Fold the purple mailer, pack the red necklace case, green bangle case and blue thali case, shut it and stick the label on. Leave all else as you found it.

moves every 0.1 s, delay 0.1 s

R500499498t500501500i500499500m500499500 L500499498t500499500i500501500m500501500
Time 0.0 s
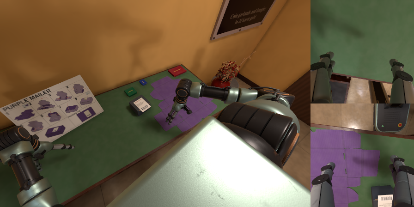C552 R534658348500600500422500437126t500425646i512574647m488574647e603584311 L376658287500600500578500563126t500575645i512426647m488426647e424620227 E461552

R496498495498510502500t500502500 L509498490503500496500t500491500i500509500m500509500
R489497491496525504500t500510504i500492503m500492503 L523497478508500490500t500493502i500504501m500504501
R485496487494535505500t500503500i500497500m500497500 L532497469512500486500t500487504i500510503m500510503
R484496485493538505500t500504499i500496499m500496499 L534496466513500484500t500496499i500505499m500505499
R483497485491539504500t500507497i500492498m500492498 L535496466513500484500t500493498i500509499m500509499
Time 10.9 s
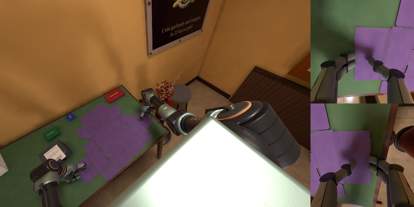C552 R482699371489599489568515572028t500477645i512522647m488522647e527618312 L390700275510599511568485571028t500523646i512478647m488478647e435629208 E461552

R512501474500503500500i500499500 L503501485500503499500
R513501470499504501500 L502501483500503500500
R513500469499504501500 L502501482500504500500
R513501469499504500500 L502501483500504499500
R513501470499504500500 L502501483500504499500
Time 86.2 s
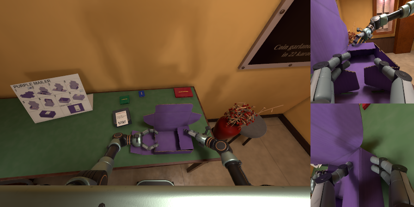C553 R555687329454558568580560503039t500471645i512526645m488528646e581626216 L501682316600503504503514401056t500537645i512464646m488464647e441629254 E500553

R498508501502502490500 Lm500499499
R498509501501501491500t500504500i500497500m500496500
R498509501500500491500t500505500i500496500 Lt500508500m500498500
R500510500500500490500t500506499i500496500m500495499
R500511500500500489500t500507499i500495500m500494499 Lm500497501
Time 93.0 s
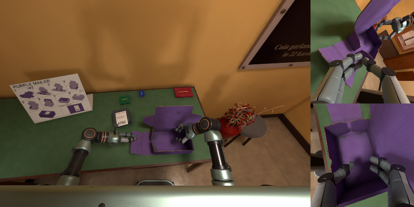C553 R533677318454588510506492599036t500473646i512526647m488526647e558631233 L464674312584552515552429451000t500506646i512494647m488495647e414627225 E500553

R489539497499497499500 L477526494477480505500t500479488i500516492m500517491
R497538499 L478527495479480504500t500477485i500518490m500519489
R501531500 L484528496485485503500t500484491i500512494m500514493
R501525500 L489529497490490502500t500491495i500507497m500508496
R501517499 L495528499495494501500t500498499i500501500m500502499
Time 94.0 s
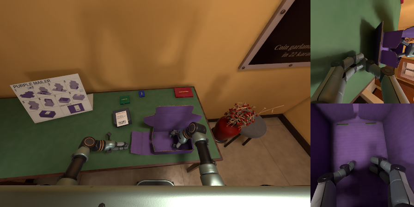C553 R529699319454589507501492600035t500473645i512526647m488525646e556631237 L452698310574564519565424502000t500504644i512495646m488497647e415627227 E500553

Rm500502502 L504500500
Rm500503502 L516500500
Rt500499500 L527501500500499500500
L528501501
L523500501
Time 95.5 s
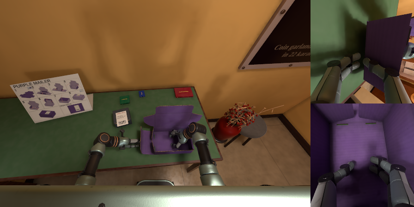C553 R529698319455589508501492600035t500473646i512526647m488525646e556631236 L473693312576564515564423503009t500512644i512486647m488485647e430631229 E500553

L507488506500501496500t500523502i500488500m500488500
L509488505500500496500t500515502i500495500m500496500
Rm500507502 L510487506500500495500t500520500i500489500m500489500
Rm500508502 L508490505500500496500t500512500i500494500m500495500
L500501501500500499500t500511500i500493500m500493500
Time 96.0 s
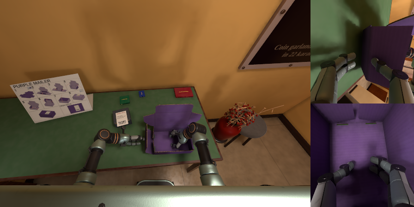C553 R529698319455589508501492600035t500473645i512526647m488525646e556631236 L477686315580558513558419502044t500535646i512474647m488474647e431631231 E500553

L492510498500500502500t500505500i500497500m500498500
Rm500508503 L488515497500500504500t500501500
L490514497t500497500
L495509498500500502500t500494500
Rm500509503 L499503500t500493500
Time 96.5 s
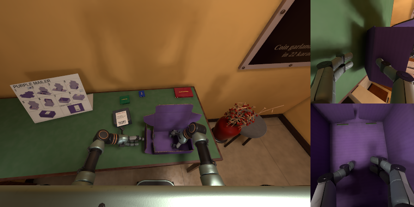C553 R529698319455589508501492600036t500473645i512526647m488525646e556631236 L472692315579560513561420502053t500540645i512470647m488470647e428631232 E500553

Lt500493500
Lt500495500
Lt500496501
hold
hold
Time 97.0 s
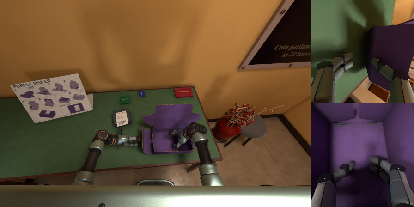C553 R529698319455589508501492600036t500473645i512526647m488525646e556631236 L472692315578561513561421502043t500531645i512470647m488470647e428631232 E500553

hold
Rm500510503 Lt500501500
R501498498
R501481498t500499501
R501465501t500501500 Lt500502500
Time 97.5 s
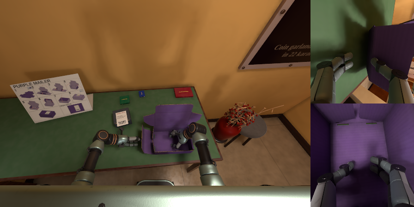C553 R529698318455589507501492600038t500472646i512526647m488529648e556631236 L472692315578561513561421502042t500529646i512470647m488470647e428630232 E500553

R502457500m500495499
R505456498500499500500m500492498 L500499498t500502500
R511451499m500492498
R512459500
R507479500m500498499
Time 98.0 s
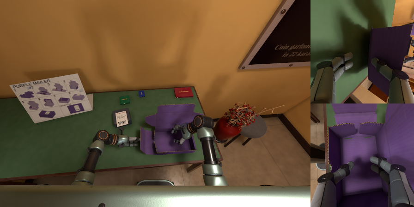C553 R532674318455589507500492600037t500473646i512526647m488527647e559631236 L472692314578561513561421502044t500531646i512470647m488470647e428630231 E500553

hold
hold
hold
hold
hold
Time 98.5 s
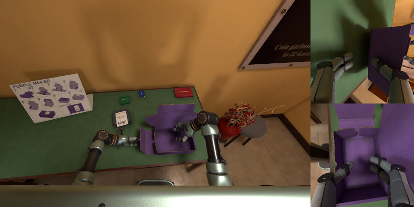C553 R533671318455589506500493600036t500473646i512526647m488526647e559631236 L472692314578561513561421502044t500531646i512470647m488470647e428630231 E500553

R502500498
hold
hold
R500499499
hold
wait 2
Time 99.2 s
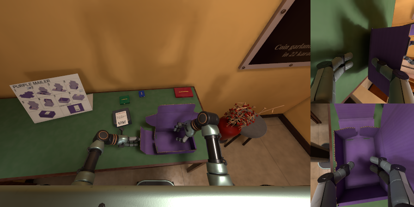C553 R533671318455589506500493600036t500473646i512526647m488526647e560631235 L472692314578561513561421502044t500531646i512470647m488470647e428630231 E500553

L499499499 B500499500
L497499499 B500497500
L496499500 B500496501
L496499500 B499495501
L496499500 B499494500
L494500499 B499493500
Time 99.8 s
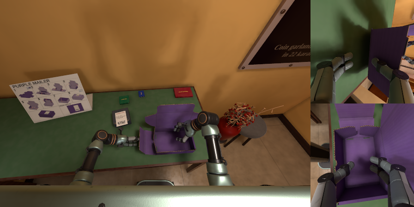C553 R533671318455589506500493600036t500473646i512526647m488526647e560631235 L470692314578561513561421502044t500531646i512470647m488470647e427630231 E500553

L493499500 B499492501
L492499501 B499491501
L491499501 B499490501
L491500500 B499489501
L489500500 B499488501
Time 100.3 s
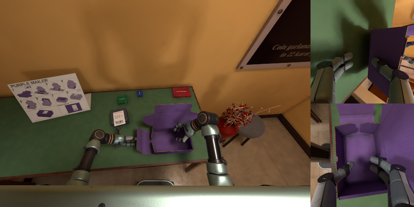C553 R533671318455589506500493600036t500473646i512526647m488526647e560631235 L466692315578561513561421502044t500531646i512470647m488470647e424630232 E500553

L489499501 B499487501
L488499501 B499487501
L487499501500501500500 B499486502
L486499501 B498485502
L487499502 B498485501
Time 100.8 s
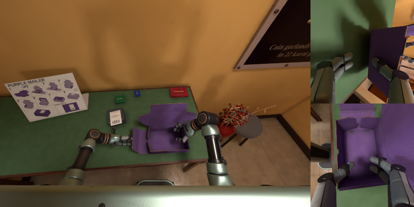C553 R533671318455589506500493600036t500473646i512526647m488526647e560631235 L460692316578561513561421502044t500531646i512470647m488470647e419629234 E500553

L486499501 B498484501
L486499501 B499484502
L486499502 B499484502
L485499502 B498483501
L484499502500501500500 B498482501
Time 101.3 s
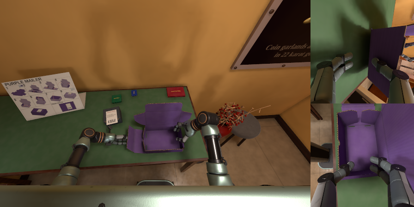C553 R533671318455589506500493600036t500473646i512526647m488526647e561631235 L451692317578561512561421502044t500531646i512470647m488470647e414627237 E500553

L485499501 B498483502
L485499501 B499483502
L484499501 B498483502
L484499502 B498483501
L484499502 B498483501
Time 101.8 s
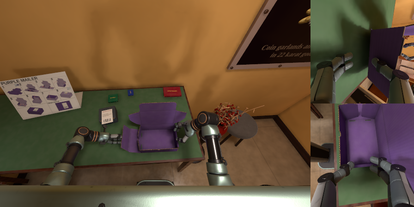C553 R533671318455589506500493600036t500473646i512526647m488526647e560631235 L443692318578561512561421501044t500531646i512470647m488470647e409625239 E500553

L485499501500501501500 B499483502
L487499501 B499484502
L486499502 B498484501
L486500502 B498484501
L487499501 B498485502
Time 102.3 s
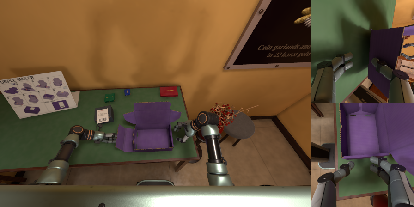C553 R533671318455589506500493600036t500473646i512526647m488526647e560631235 L435692320578561511562421501044t500531646i512470647m488470647e405623242 E500553

L488499501 B499486502
L487499501 B499486501
L488499501500501500500 B499487501
L489499502 B499488501
L490499501 B499489501
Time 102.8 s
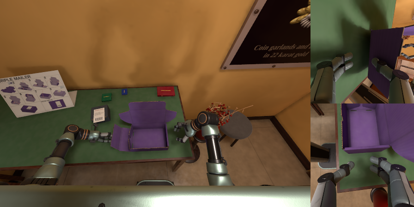C553 R533671318455589506500493600036t500473646i512526647m488526647e560631235 L428692321578561511562421500044t500531646i512470647m488470647e403621246 E500553

L491499500 B499490501
L492499500 B499490501
L493499501 B499491501
L494499501 B499493501
L495499500 B499494500
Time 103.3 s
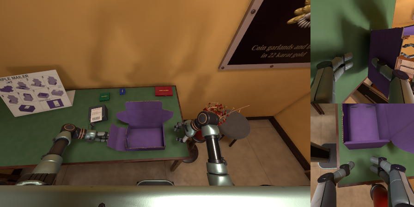C553 R533671318455589506500493600036t500473646i512526647m488526647e560631235 L423692322578561510562421500044t500531646i512470647m488470647e401619249 E500553

L495499500 B499494500
L496499500 B500495501
L498499499
L499499499 B500498500
hold
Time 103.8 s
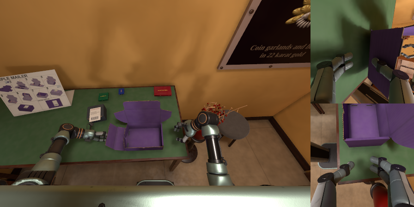C553 R533671318455589506500493600036t500473646i512526647m488526647e560631235 L420692322578561510562421500044t500531646i512470647m488470647e400619251 E500553

hold
hold
Rt500498500i500502500m500502500
Rt500482502i500518502m500519502
Rt500455498i500546498m500546498
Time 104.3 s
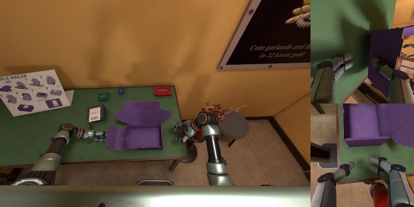C553 R533671318455589506500493600038t500472646i512527647m488527647e560631235 L420692322578561510562421500044t500531646i512470647m488470647e400619251 E500553

Rt500437486i500559490m500556492
Rt500444478i500555482m500554483
Ri500537481m500535483
Rt500485489m500521487
Rt500493495
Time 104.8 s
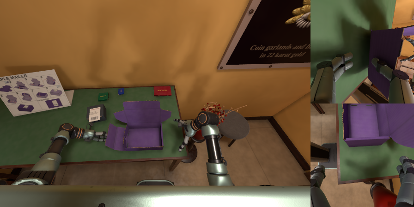C553 R533671318455589506500493600126t500407633i512598632m488595634e560631235 L420692322578561510562421500044t500531646i512470647m488470647e400619251 E500553

Rt500493494
Rt500497497
R498508503501499508500m500501499
R494519508502497519500
R490528510501497525500
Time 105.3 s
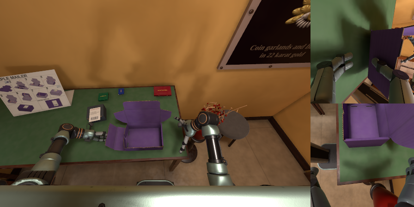C553 R532673319448585506499492600126t500398626i512602629m488602629e565631236 L420692322578561510562421500044t500531646i512470647m488470647e401619251 E500553

R487532511498497525500
R483529509496497525500
R482521507495498525500
R481514504496499523500t500501500i500499500m500499500
R479512502496500521500i500499500
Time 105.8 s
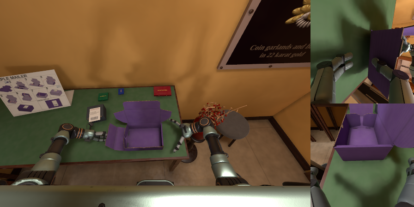C553 R524686323418557500497496600126t500398626i512602629m488602628e568629247 L420692322578561510562421500044t500531646i512470647m488470647e400619251 E500553

R478511501497500517500t500501501i500499501m500499501
R478509500498500509500t500501501i500501499m500501500
R478508499499500504500i500499501m500499501
R479508498500500501500t500503502i500496503m500495503
R482506497t500501500i500499500m500501499
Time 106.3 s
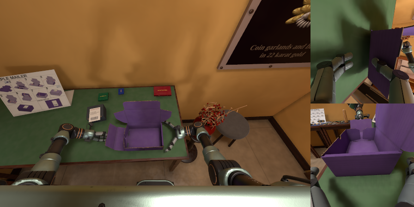C553 R511692324406534497497500600126t500399627i512599631m488600631e562626261 L420692322578561510562421500044t500531646i512470647m488470647e400619250 E500553

R490503498t500504503i500497502m500499500
Rt500500501i500502499m500501499
hold
Ri500502499
R501499499 Lt500499500
Ri500499500
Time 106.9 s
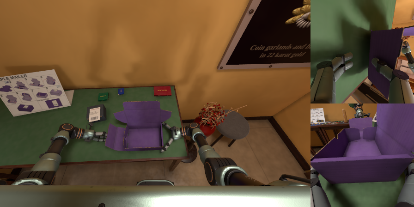C553 R507693324406534497497500600126t500401629i512600631m488598631e560626262 L420692322578561510562421500044t500531646i512470647m488470647e400619251 E500553

R502498499
Lt500501500
Lt500501500
hold
hold
Rt500508507i500493505m500492505
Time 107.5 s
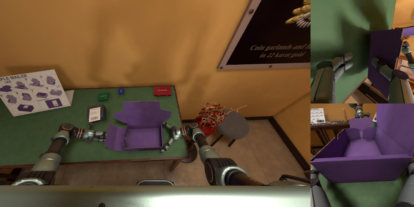C553 R507693324406534497497500600126t500401629i512598632m488598631e561626262 L420692322578561510562421500044t500531646i512470647m488470647e400619251 E500553

Rt500513510i500487508m500487508
Rt500506505i500493505m500492505
Rt500503501i500499500m500501499
Rt500503501i500499500
Rt500509506i500493504m500497502
Ri500491505m500495503
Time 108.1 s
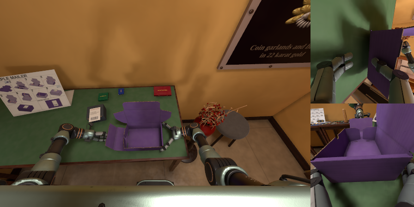C553 R507693324406534497497500600126t500407633i512594633m488592635e561626262 L420692322578561510562421500044t500531646i512470647m488470647e400619251 E500553

Rm500494503
Rt500509505i500491505
hold
Rt500510506i500492505m500495503
Rt500510506i500491505m500494503
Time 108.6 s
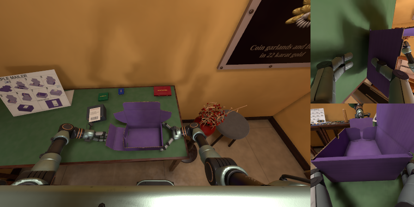C553 R507693324406534497497500600126t500408634i512592634m488589636e561626262 L420692322578561510562421500043t500531645i512470647m488470647e400619250 E500553

hold
R498499499t500512507i500489506m500493504
R494499499 Lt500502500
R490499499t500513507i500489506m500492504
R489499499
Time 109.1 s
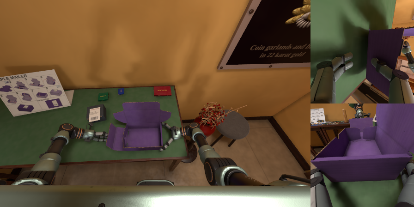C553 R506693324406534497497500600126t500408634i512591635m488589637e559626262 L420692322578561510562421500043t500530645i512470647m488470647e400619251 E500553

R488499499t500514508i500488507m500491505 L502497499t500504501i500499500m500499500
R488499499 L505493499500500499500t500505501
R490499499 L508490498500500498500t500507501i500498500m500498500
L509488498500499497500t500507501
L508488499500499497500t500508501i500498500m500498500
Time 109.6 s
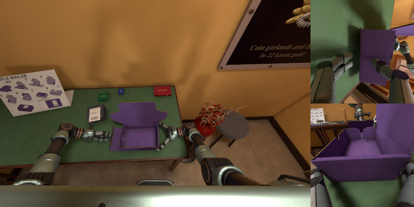C553 R501693324406534497497500600126t500408635i512591635m488588637e557626262 L422689322579560510560420500046t500532645i512469647m488469647e400619248 E500553

L508489499499499498500
L507491499499500498500
L504494499500500499500
Lt500501500
hold
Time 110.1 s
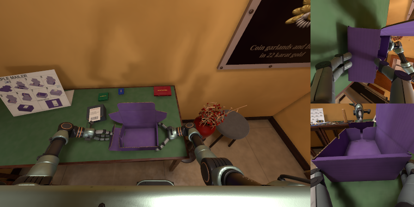C553 R501693324406534497497500600126t500409635i512590636m488588637e557626262 L424685322581557511557418502053t500537646i512467647m488468647e399619246 E500553

Lt500499500
hold
Rt500512507i500489506m500490505 Lt500498500
L501500500
hold
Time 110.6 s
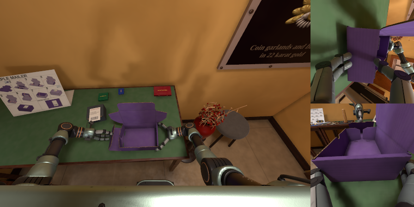C553 R500693324406534497497500600126t500409635i512590636m488588637e557626262 L424685322581557511557418502051t500536646i512467647m488468647e399619246 E500553

Lt500499500
Lt500499500
Lt500498499
Rt500511505i500491505m500491504 L501500499t500498499
Rt500509505i500492505m500492504 L501503500499502500500
Rt500507504i500493504m500494503 L501506500498504500500i500501500m500501500
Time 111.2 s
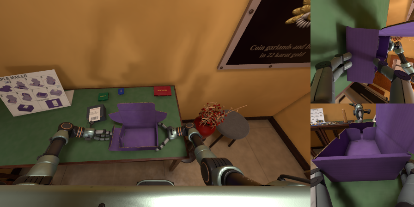C553 R500693324406534497497500600126t500409635i512590636m488587637e557626262 L424685322581557511557418501049t500534645i512467647m488468647e399619247 E500553

Rt500506504 L500507501497505500500
Rt500505503i500494503m500495503 L501507501497505501500t500498501
Ri500495503 L505505500498503501500
L508502499
L509498499
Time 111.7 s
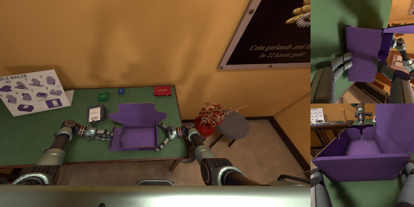C553 R501693324406534497497500600126t500408634i512590636m488588637e557626261 L425689322582558502558418501049t500534646i512468647m488468647e403619255 E500553

L509493499
L509490499
Ri500495503 L510489499t500501500i500501500m500501500
L511488499
L512488499i500502500
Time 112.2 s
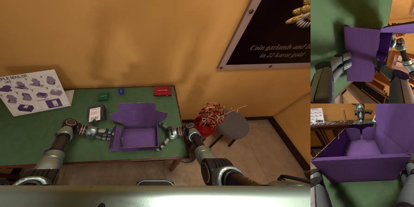C553 R501693324406534498497500600126t500408634i512591635m488588637e557626262 L427685323581559502559419501049t500532646i512466647m488467647e402619251 E500553

Rt500506504m500495503 L513488499i500503500m500502500
L512489498500500498500m500503500
L509492498
Li500502500
L502499499
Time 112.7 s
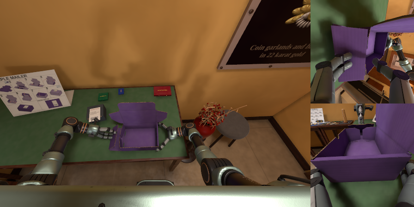C553 R501693324406534497497500600126t500407634i512591635m488588637e557626262 L431680322581558502558419501047t500533646i512468647m488469647e402620248 E500553

hold
hold
R499499499
Rt500504502i500497502m500497502 L498498499t500501500i500498500m500498500
Rt500501500i500499500m500499500 L490496498500500499500
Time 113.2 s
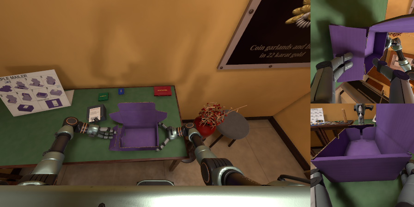C553 R501693324406534497497500600126t500408634i512591635m488588637e557626262 L432680322582558502558418501046t500533646i512469647m488469647e402620248 E500553

Rt500499499i500501499m500501499 L482495498500500497500t500503500i500495500m500496500
Rt500497498i500503499m500502498 L477497498500500496500m500495500
Rt500498499i500503499 L478498499500500496500i500495500m500497500
Rt500498498i500504498m500503498 L488499499m500499500
Rt500497497i500503498m500504498 L497499499i500499500
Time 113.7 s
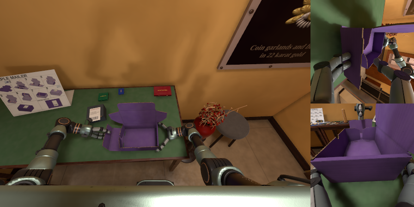C553 R500693324406534497497500600126t500405632i512595633m488591635e557626261 L422679322585553502553415501054t500536646i512464646m488465647e398617252 E500553

Rt500498499 Li500501500
Rt500499499i500501499m500504498
Ri500501499m500503498
R504498499i500502499
R514494499i500502499m500502499
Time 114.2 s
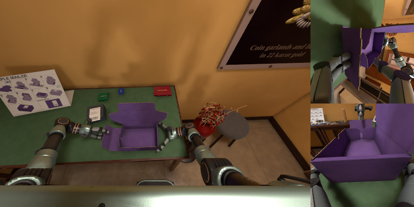C553 R500693324406534497497500600126t500403630i512595633m488595633e557626262 L422679322585553502553415501054t500536646i512464646m488465647e398617252 E500553

R522491500
R525491500
R526491496500500498500t500499499m500499500
R528493487500500493500t500502501i500497502m500497502
R528492478501500489500t500503503i500494503m500494503
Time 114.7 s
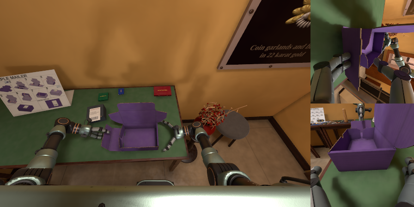C553 R512689323407537497497500600126t500403629i512597632m488595633e562627257 L422679322585553502553415501054t500536646i512465646m488465647e398617252 E500553

R525484479501501486500
R522474483501501483500t500502503i500495503m500495504
R517468491501500483500t500504503i500495503m500496503
R513468499500500485500t500505504i500496503m500496503
R509471504500499490500t500506504i500496503m500495503
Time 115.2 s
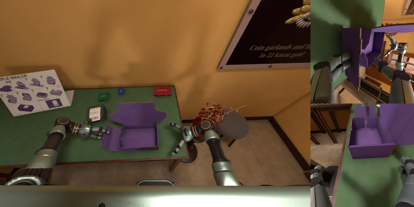C553 R524679316421562499498499600126t500407634i512589637m488589637e568631238 L422679322585553502553415501054t500536646i512465646m488465647e398617253 E500553

R505476506500499496500i500497503m500496503
R502485504t500504503i500497502
R501494501t500502501i500499500m500499500
Rt500499500i500499501m500499500
Rt500500501m500499501
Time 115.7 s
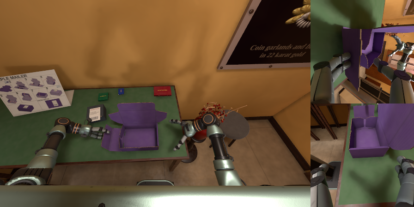C553 R526671317426567498497500600126t500413638i512585639m488584640e569630239 L422679322585553502553415501054t500536646i512465646m488465647e398617252 E500553

Rt500503502i500497502m500496502
Rt500502501i500499500m500501500 B499507501
R501499499m500501500 B496521504
Ri500501500 B492536506
B490546508
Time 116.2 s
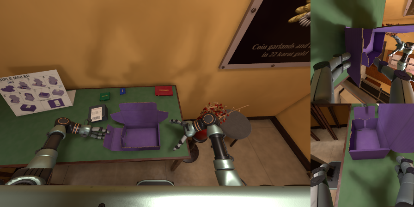C554 R524671317425566498497500600126t500414639i512584640m488585640e568630238 L420679322584554502554416502054t500536646i512465646m488465647e396617252 E500553

B490549508
B491544507
B493531505
B497514503
hold
